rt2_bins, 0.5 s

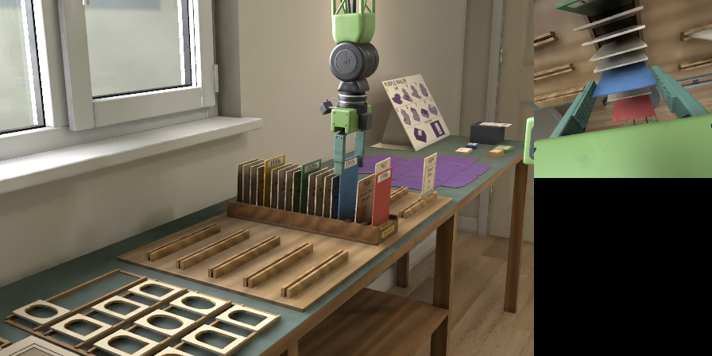R 618 150 167, 3 1 -100, 22 -98 0, 89. Camera -266 1244 489, 71 -66 -24, -69 -73 -2

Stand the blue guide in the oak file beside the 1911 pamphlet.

0 128 128 113 128 128 128 43
